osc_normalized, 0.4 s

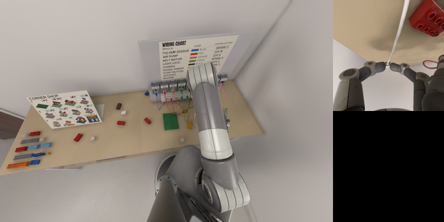R 541 -43 56, 46 -53 -71, 82 55 13, 9, tips 0 -19 159, 30 126 156, 0 13 161, -30 126 156. Base. Head 33 62. Camera -6 192 923, 39 26 -88, 54 -84 0

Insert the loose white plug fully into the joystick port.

[-0.191, -0.129, 0.167, 0.000, 0.000, 0.000, 1.00, 0.000, 0.000, 0.000, 0.000, 0.000, 0.000, 0.000, 0.000, 0.000, 0.000, 0.000, 0.000, 0.000, 0.000, 0.000, 0.000, 0.000]
